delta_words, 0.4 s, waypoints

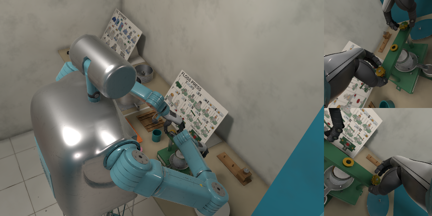R 260 1065 817, 0 100 0, 88 0 47, 44, tips 15 17 124, 24 76 125, 6 76 125. L 158 1065 976, 0 100 0, -100 0 -7, 44, tips 16 -17 124, 24 -76 126, 6 -76 125. Base. Camera 1264, 7 68 73, 100 -10 0

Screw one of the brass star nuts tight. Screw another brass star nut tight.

R right 1 ccw 17 close 1t500500500i500500500m500500500 L right 0 close 1t500500500i500500500 B500500500
